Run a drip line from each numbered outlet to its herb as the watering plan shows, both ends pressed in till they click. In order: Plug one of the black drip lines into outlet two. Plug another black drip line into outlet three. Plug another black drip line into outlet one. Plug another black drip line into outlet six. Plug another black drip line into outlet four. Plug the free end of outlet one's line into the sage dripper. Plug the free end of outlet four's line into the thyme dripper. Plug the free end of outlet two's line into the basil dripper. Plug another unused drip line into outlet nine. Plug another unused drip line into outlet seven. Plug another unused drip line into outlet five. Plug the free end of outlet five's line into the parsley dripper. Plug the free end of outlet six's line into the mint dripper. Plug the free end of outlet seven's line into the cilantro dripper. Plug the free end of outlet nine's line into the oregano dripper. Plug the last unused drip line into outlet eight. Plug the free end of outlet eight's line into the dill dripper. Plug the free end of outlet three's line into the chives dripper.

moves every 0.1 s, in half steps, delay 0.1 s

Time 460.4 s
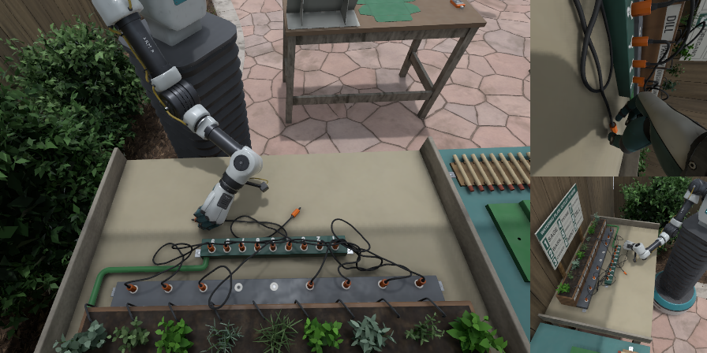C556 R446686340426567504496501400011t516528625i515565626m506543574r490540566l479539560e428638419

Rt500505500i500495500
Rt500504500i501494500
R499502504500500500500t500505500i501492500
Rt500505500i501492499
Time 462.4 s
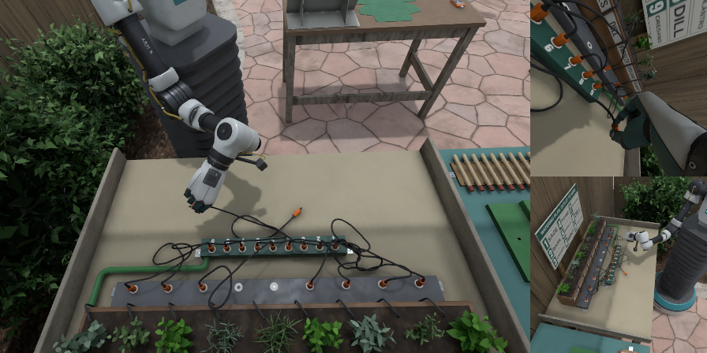C556 R449663339450587497482487403003t515534624i516559626m506545565r490541558l479541552e424640421

R510464473475520452500
R510466471474520451500
R510470471475520452500
R508472471475518452500
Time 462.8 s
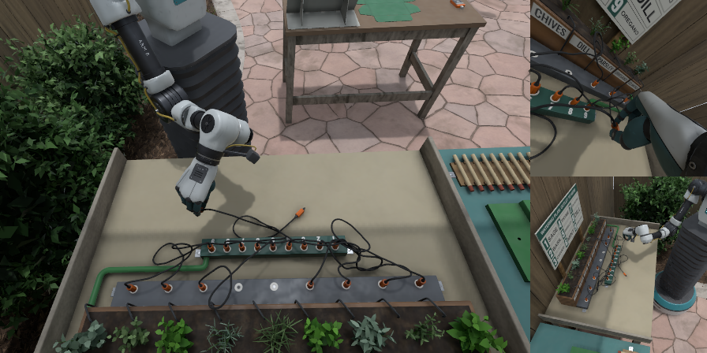C556 R452656333481597487462480410003t515534624i516559626m506545565r490542558l479541552e420641418

R509476469476518450500
R509480467476518450500
R509484465478518448500
R510486463480516449500
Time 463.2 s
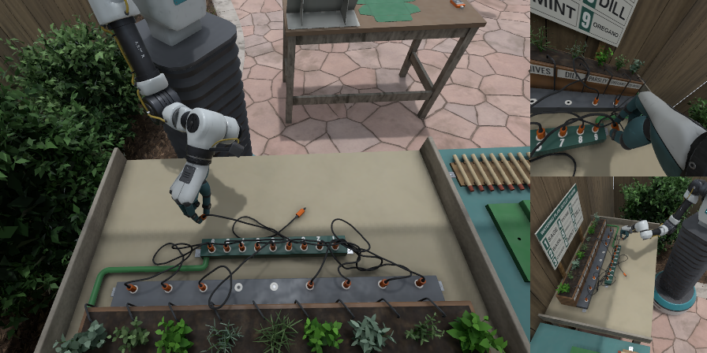C556 R455652325512595471444482419003t515534624i516559626m506545565r490542558l479541552e415641416

R513492458481516447500
R521502449481516447500
R527518442486514458500t501509497i501491497
R534536438490508478500t501510497i501489496m500500499r500500499l500501499
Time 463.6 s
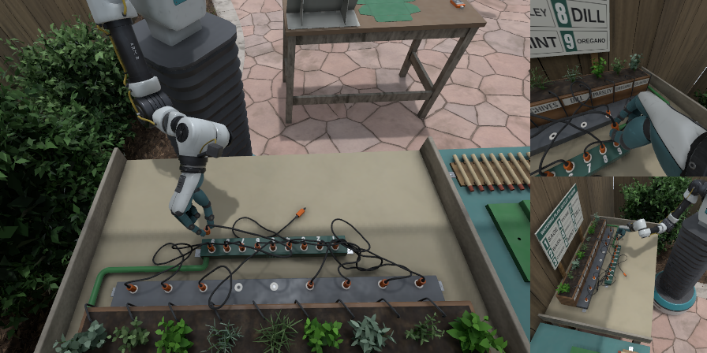C556 R459651316540581457431495427003t515534624i516559626m506545565r490542558l479541552e408641413

R538552438496502491500t501512497i502488496r500501499
R541564443t501513496i502487496r500501498
R539562449t502515495i503485495m500500499l500500499
R536552457t502516494i503484494
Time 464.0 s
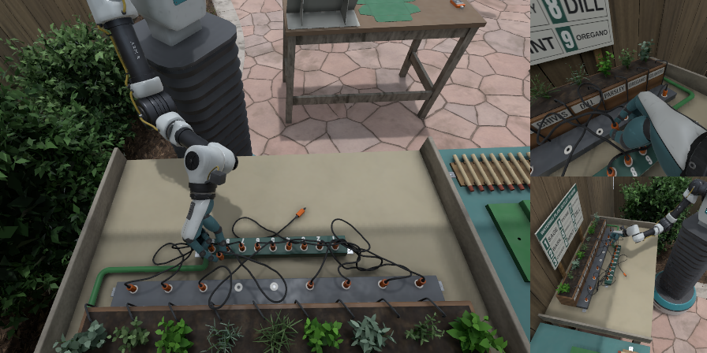C556 R467661303547574453429501430003t515534624i516559626m506545564r490543557l478542552e415637407

R531536462
R527522467i502482493
R522508474
R516502483
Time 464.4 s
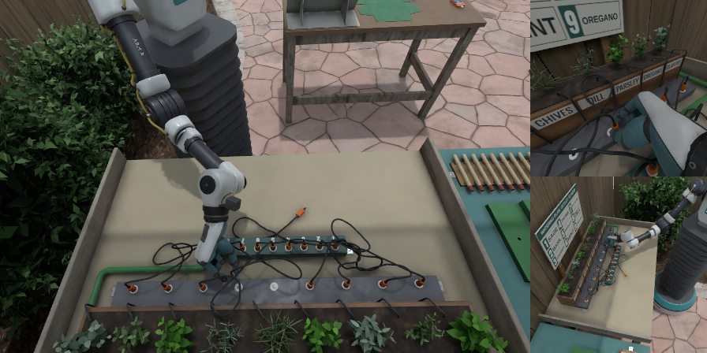C556 R473669294547574453429501430002t515534624i516558626m506545563r490543556l478542551e424631401

R508498491t501511497i502487496
R504496499t501507498i502491497
Rr500500501l501500501
Rt501508498m500500501
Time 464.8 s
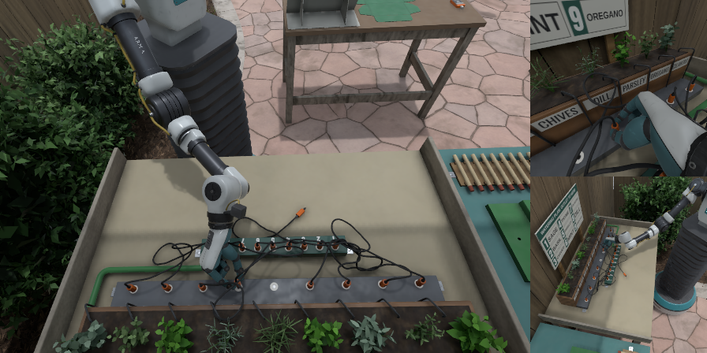C556 R475670291547574453429500430003t515534624i516558626m506545563r490543556l478542551e427628399

hold
hold
hold
R498500500
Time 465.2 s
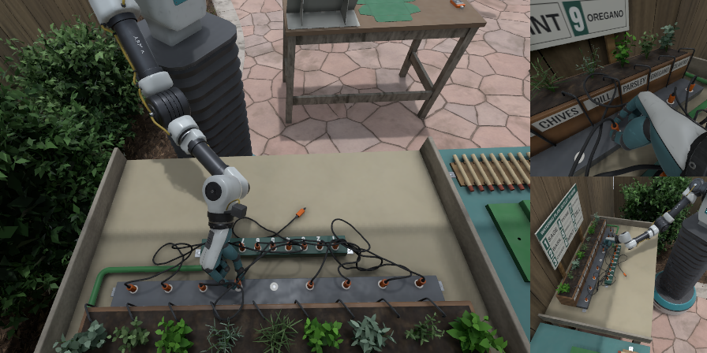C556 R476670291547574453429500430003t514533625i517558626m506545564r490543557l479542552e427628399

R497504497502500500500
R495506497
R498506500
R500506502
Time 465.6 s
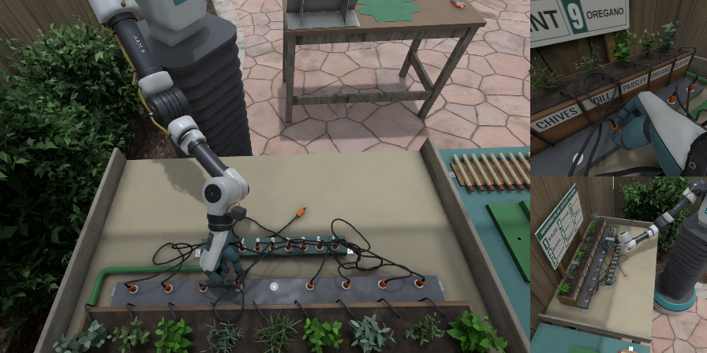C556 R475671290547575453429501430003t514533625i517558626m506545564r490543557l479542552e428627398

R499504504
R499502504
hold
R500500502
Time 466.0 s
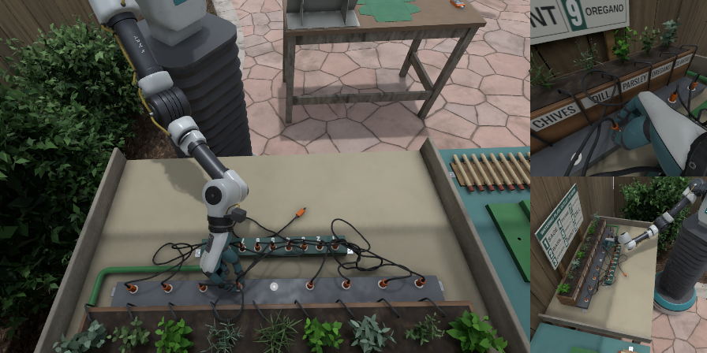C556 R475673290547575453429501430003t514533625i517558626m506545564r490543557l479542552e428627398

R500502502
R500502502
R499502504t501511497i501490497
R499504504t501512497i501488497
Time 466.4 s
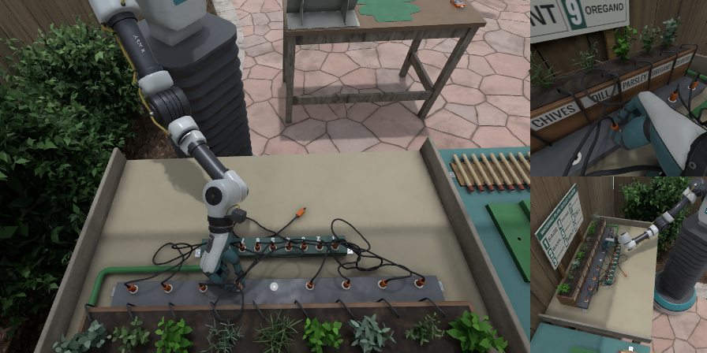C556 R475674290547575453429501430003t515533625i517558626m506545564r490543557l479542552e428627398

R499506504t501514496i501487496m500500499r500500499
R499508504t501515496i502485495l500500499
R499510504502500500500t502517495i503483494
R501508504i503483493
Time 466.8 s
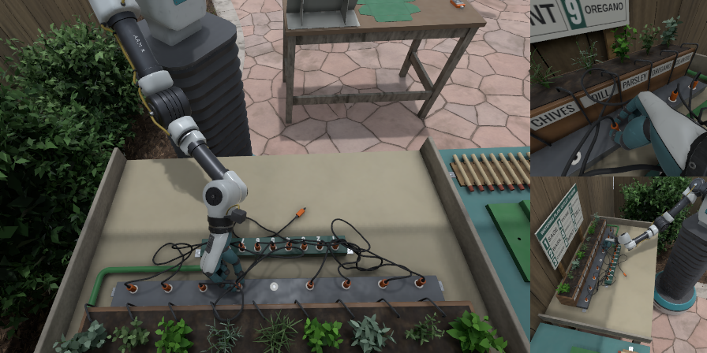C556 R475674290547575453429501430003t515533625i516557626m506545563r490543557l478542552e428627398

R499508504t501518494
R499508504
hold
hold
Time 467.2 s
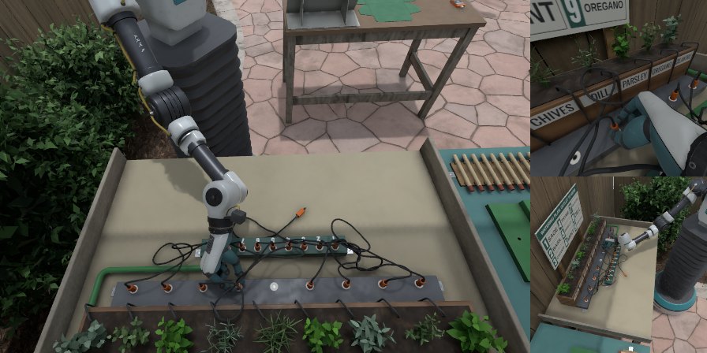C556 R475675290547575453429501430003t516533625i516557626m506545563r490543556l478541551e429626397

R501508504t502525491i505476490
R501510506t503530487i506472486
R499514506i506471486
R498516508t503530487
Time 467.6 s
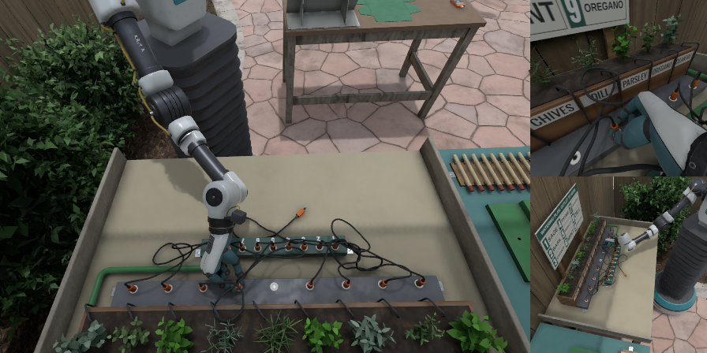C556 R475675290547575453429501430002t516533625i516557626m506545563r490543556l478541551e429626397

R498518508
R500520508
R500522508
R500524508
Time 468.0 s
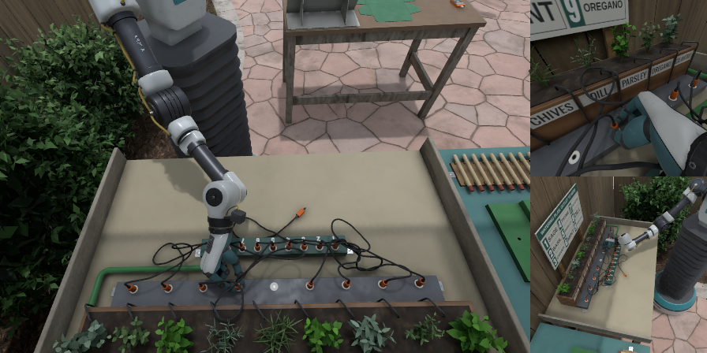C556 R475675290548574453429501430002t517534624i516557626m506545563r490543556l478541551e429626398

hold
hold
hold
hold
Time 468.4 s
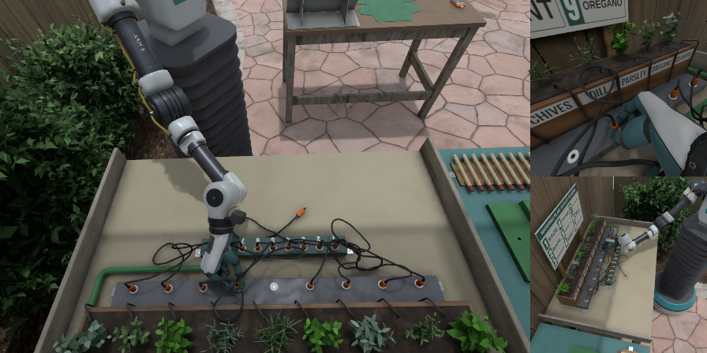C556 R475676291548574453429501430002t517534624i516557626m506545563r490543556l478541551e429626398

hold
hold
hold
R501510504
R501502504t501524491i504477490m500500501r500500501l500500501
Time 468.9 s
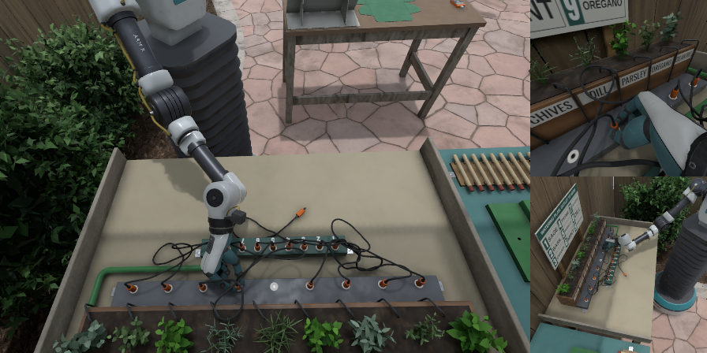C556 R475676291547574453429501430002t517534624i516557626m506545563r490543556l478541551e429626398

R502498502t500508496i502493496m500500502r500499504l501498503
R502494502t499495499i499508499m500497508r500498508l501498505
R496490507t499492500i498511500m500499509r500498507l501498507
R489486514t499491500i498511500
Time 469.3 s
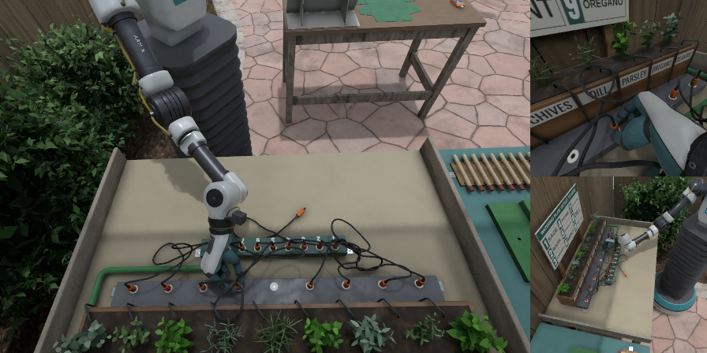C556 R475676290547575454429501430004t516533624i517559625m506544566r490541560l479540554e429627398

R477482524t499494501i499506500m500501504r500500502
R471476533t500499500i500501500r500500502l500500502
R463456541i500499500l500500501
R457434548
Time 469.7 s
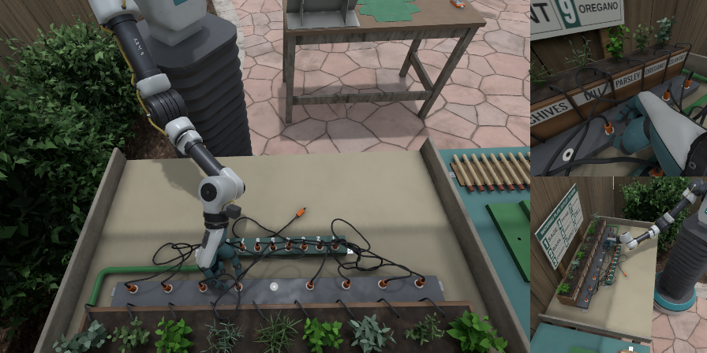C556 R471674294547575454429501430017t515525624i515569625m507544574r490541565l479539559e423632402

R455416558
R457410567
R484418574502484500500
R518438577505464505500
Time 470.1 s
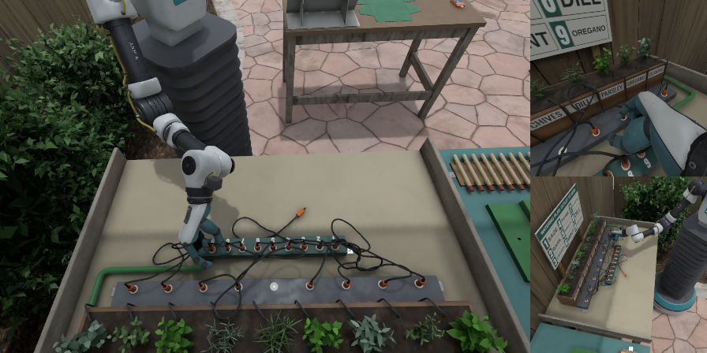C556 R462659305547575454429501430015t515526624i515568625m507544574r490540566l479539560e410639408

R551464566509448508500
R569484551509442508500
R578498537507438508500
R583506532505438507500
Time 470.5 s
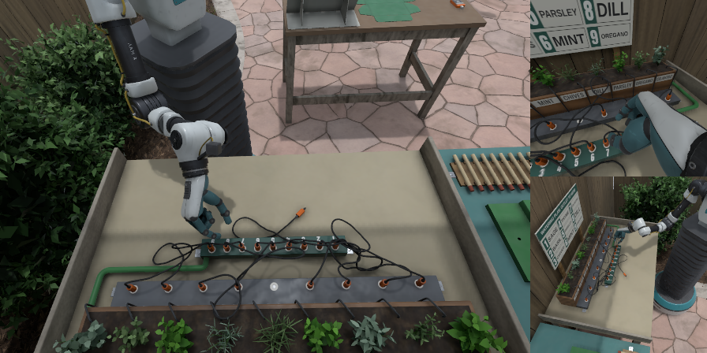C556 R470651319555579473453503412015t515526624i515568625m507544574r490540566l479539560e406641412

R583508532503438507500
R585510532503438505500
R583510532501438504500
R585512534500436502500
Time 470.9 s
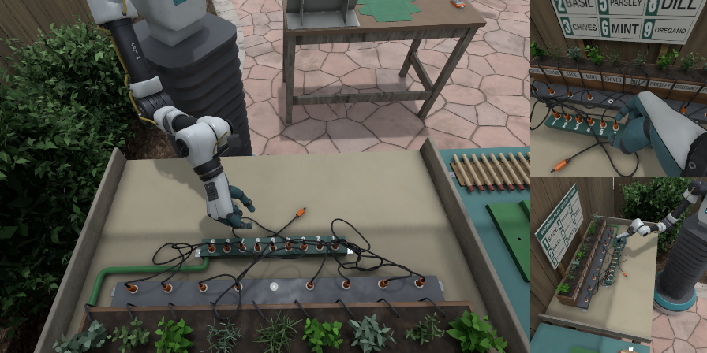C556 R486654326557582500494504400015t515526624i515568625m507544574r490540566l479539560e412640411

R584514536500438502500
R584516536498438500500
R582520536498438498500
R582528538497438497500
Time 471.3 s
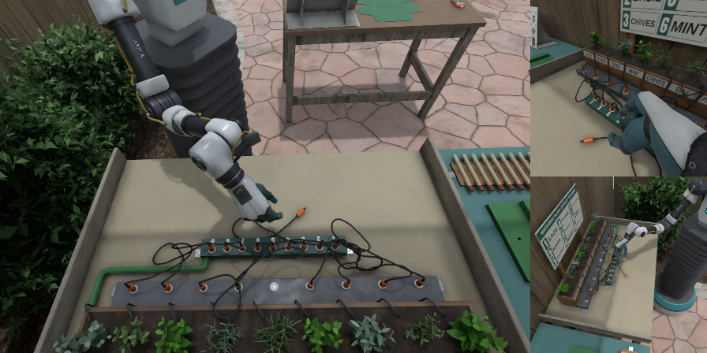C556 R503657334550583523537504407015t515526624i515568625m507544574r490540566l479539560e420636407

R572544536499448496500
R556564532499458496500
R532574521501476496500
R512572511500490498500
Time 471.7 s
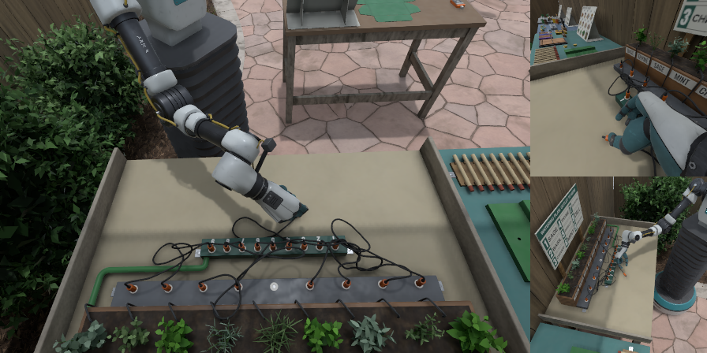C556 R517666341541582540568501427015t515526624i515568625m507544574r490540566l479539560e431629403

R499558504
R495540503
R498520502
hold
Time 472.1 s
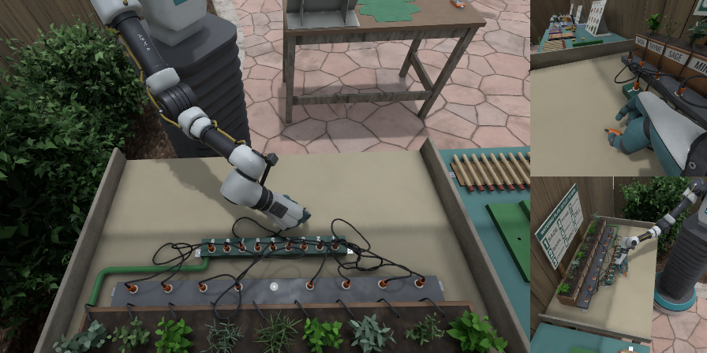C556 R518679343539582542572501430015t515526624i515568625m507544574r490540566l479539560e433627402

hold
hold
R499504504
R499514504500502500500
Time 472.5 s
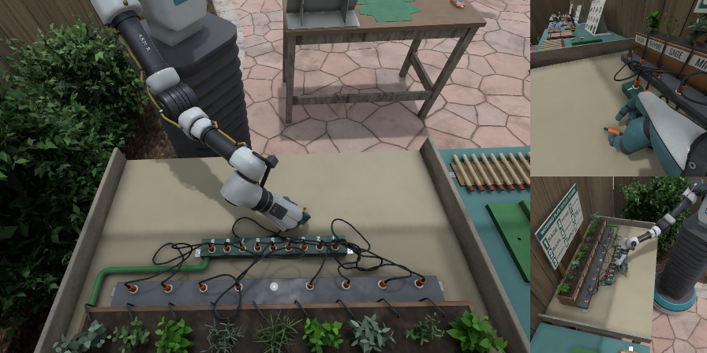C556 R518680342540582542571501430015t515526624i515568625m507544574r490540566l479539560e433627402

R499522504500504500500
R498522502t500504500i500496500
R498520502
R500512502498502500500i500496500
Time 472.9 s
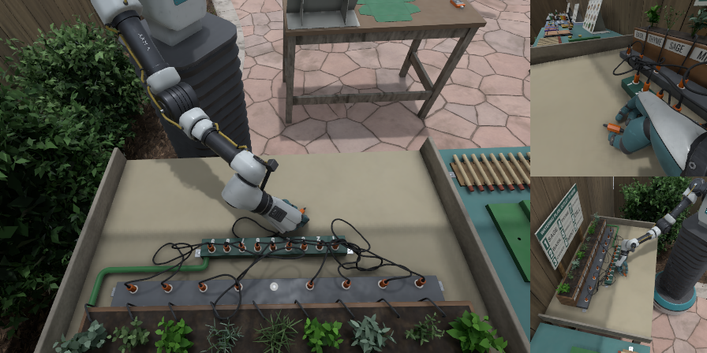C556 R518685342540582541570501429012t515528624i515566625m507544574r490540566l479539560e434627402

R499504504t500503500i500496500
R499502506t499503500i500496500
Rt499503500i500495500
Rt499504500i500495500
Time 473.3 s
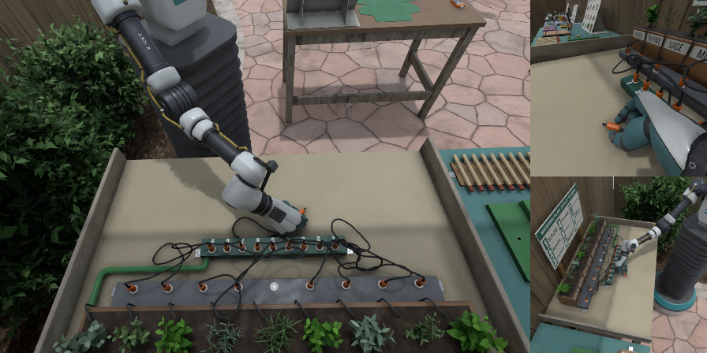C556 R518686342541582540570500428007t516531624i516562626m507544574r490540566l479539560e434627402

Rt499504500i500495500
Rt499505500i501494500
Rt499503499i500496499
Rt500508497i502492497m500500498r500500497l500501498
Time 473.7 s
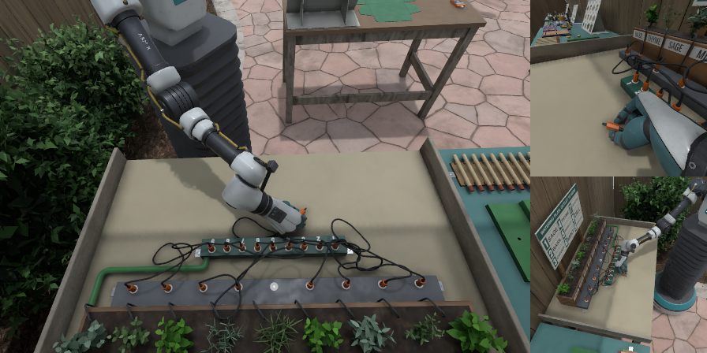C556 R518686342541582540569500428004t516532625i516558626m507544574r490540566l479539560e434627402

Rt500509497i502491496m500500497l501500497
R499496506t500513496i502488495m500500497r500500497l501500497
R499484506502500500500t500515495i502487495m500500497r500500497l501500497
R499468506t500513496i501489496m500500497r500500497
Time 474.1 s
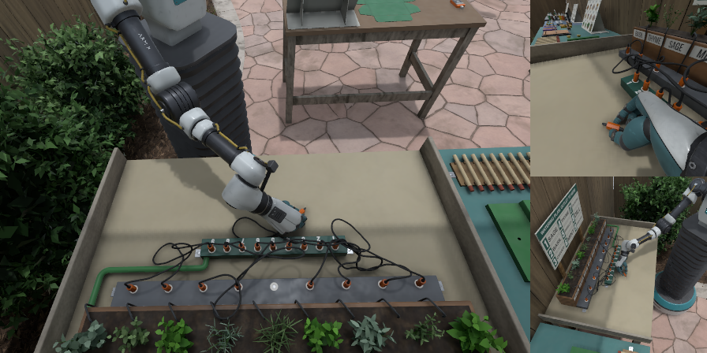C556 R518686342541582540570501428003t516533624i516557625m507544571r490540563l479539557e434627402

R498454508t501508498i501494498m500500497r500500497l500500498
R500444510t501506498i500495498m500500497r500500497l500500498
R500436510498498502500m500500497
R501430504489494502500t501508498i501493498m500500497r499501498l500501498
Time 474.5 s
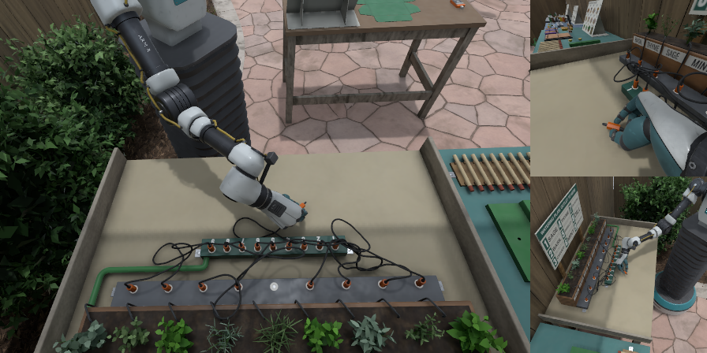C556 R518677344541582540569501428003t515533624i516558625m507544567r491540559l479539554e432629404

R501428494477488503500t501509497i501491497m500500497
R499432485468482505500t502511497i502490497r500501498
R498440479463480509500t501509497i501491497m500501498r500501498l500501499
R496448472461480510500t501506498i501494498
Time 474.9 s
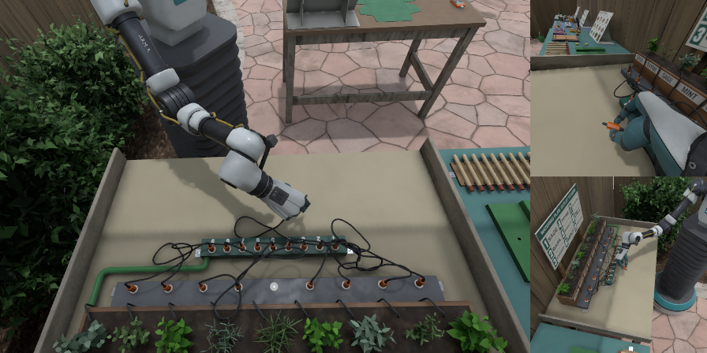C556 R518664341535589530576492435003t516533624i516558625m507544564r490541557l479540552e432630404

R496456471459480510500r500501500
R494460470460480508500m500500501
R494464470461480508500i501495499
R495464468461482510500
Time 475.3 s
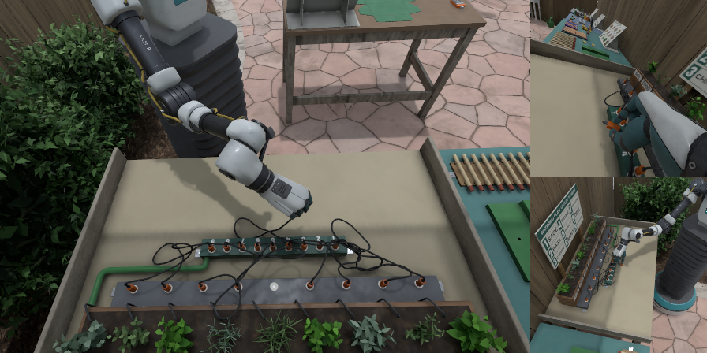C556 R517656334527596508585481450000t516535623i516555624m507545564r490542557l478541552e434628403

R495466468461482510500t499502500i500498499l500500501
R495470468461480510500t499503500i500496499l501500500
R495474474467484509500t499498502i500500502m499499510r500498509l501498508
Rt499499502i500501502
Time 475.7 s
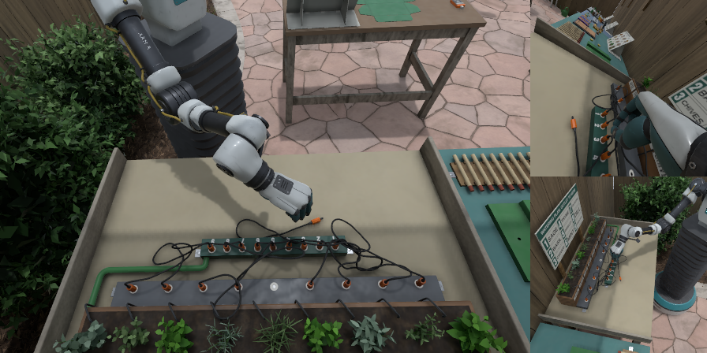C556 R516650326521597485592475468000t516539623i517552624m507545565r490542557l479541552e435625401

R498494500494498501500t499501502i500498501
Rt500503501l500500502
Rt500505500
R500496508t500503500i500499500
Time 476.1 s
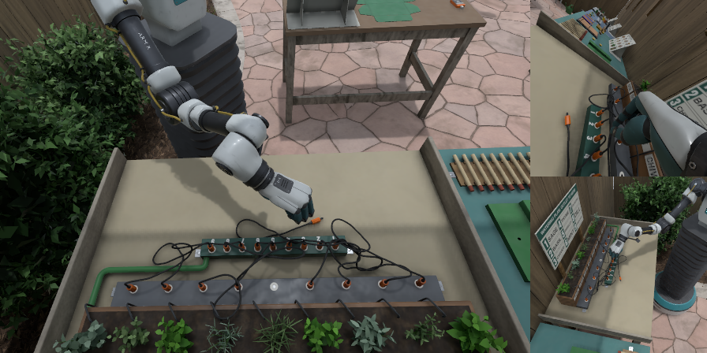C556 R515649325520596481592475471000t515539625i517552626m506544574r490540566l479539560e435625400

R504496521t500498500i499504501
R509496535502500500500t500490500i499512501
R515498544507508497500t500487499i498515500
R519502545516516493500t500489499i499514499
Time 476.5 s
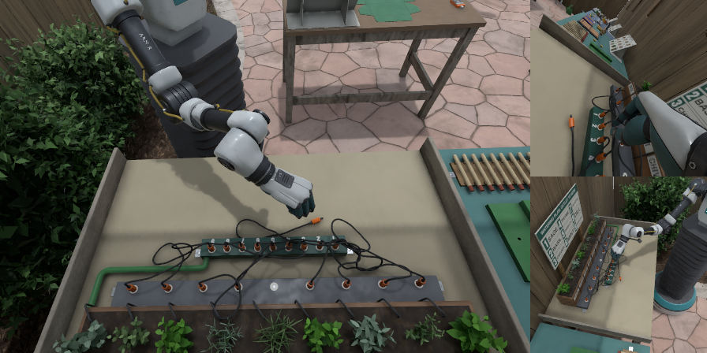C556 R516649329520596481592475471001t515535625i516558627m506544574r490540566l479539560e435627403

R519508537525526489500
R520508523530532486500i500503499
R518512512534534485500
R519512508534536483500
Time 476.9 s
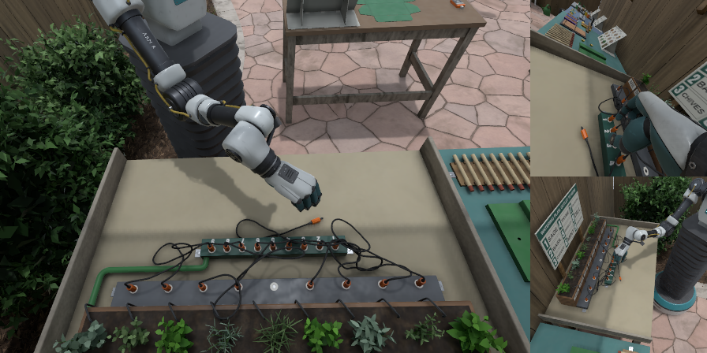C556 R520651335525597494583475450015t515526624i515568626m506544574r490540566l479539560e437629408

R517512508534538483500
R519514508534538483500
R517518508536538483500
R517520506534538483500
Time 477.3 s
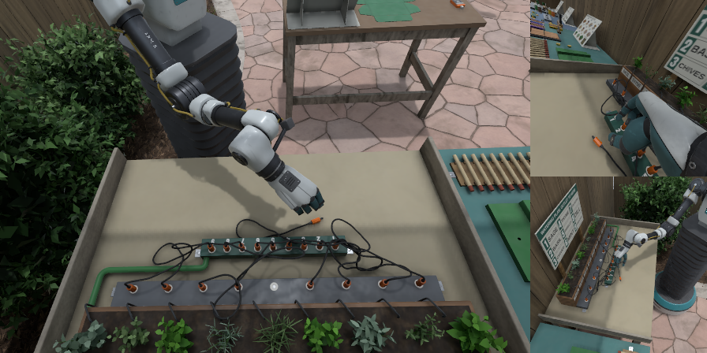C556 R524655337537592510564482425014t515526624i515568626m506544574r490540566l479539560e439629410

R516530503534538485500
R514544501532536486500
R509564498527528487500
R504576499518520492500
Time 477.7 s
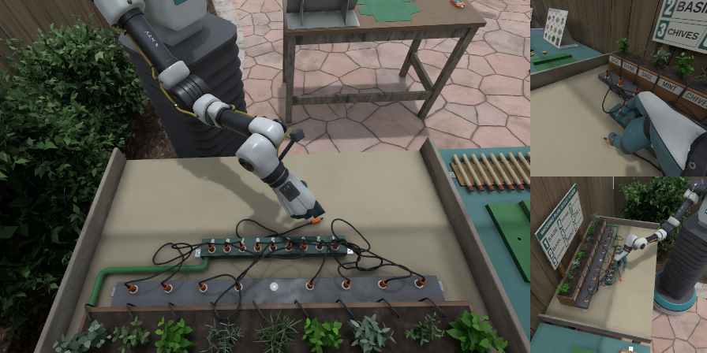C556 R528663337550584520542497409014t515526624i515568626m506544574r490540566l479539560e441628411

R500574498
R500562502
R499544504
R499526504
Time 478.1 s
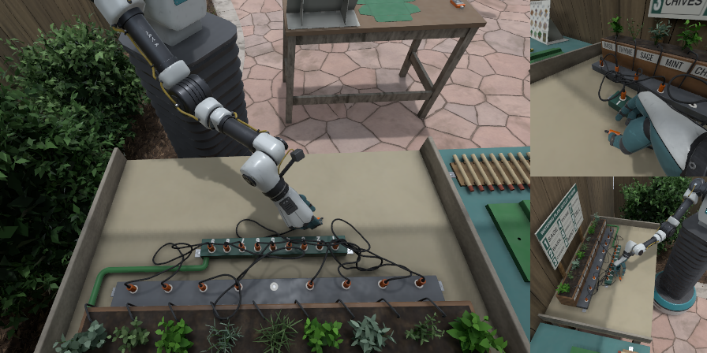C556 R528677336553582522536501407014t515526624i515568626m506544574r490540566l479539560e442627410

R499510504
hold
hold
hold
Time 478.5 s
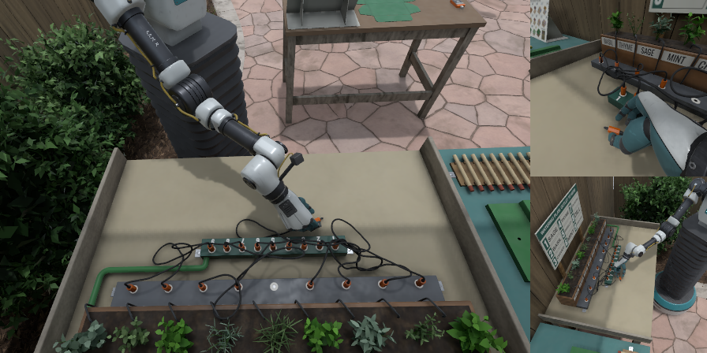C556 R528680337553582521536501407014t515526624i515568626m506544574r490540566l479539560e442627410

R500504502
R500514502
R502522502
R502522502t500505500i500494500
R500518502
